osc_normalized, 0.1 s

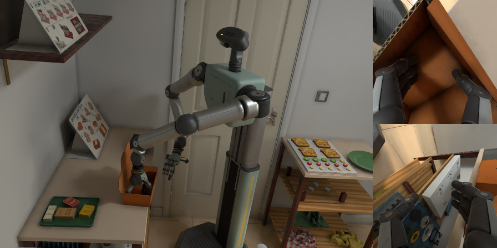R 285 -191 793, 59 57 -58, 42 40 82, 68, tips 0 -43 145, 23 42 146, 0 42 147, -23 42 147. L 560 8 870, -1 0 -100, 97 23 -1, 72, tips 0 46 145, 23 -44 147, 0 -44 147, -23 -44 147. Base. Camera 1047 1285 1972, -45 -78 -44, -88 46 8

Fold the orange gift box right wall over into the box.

[0.119, -0.059, 0.000, 0.000, -0.001, -0.022, -0.09, 0.000, 0.000, 0.000, 0.000, 0.000, 0.000, 0.000, 0.000, 0.000, 0.000, 0.000, 0.000, 0.000, 0.000, 0.000, 0.000, 0.000, 0.000, -0.17, 0.000, 0.000, 0.000, 0.000, 0.000, 0.000, 0.000, 0.000, 0.000, 0.000, 0.000, 0.000, 0.000, 0.000, 0.000]
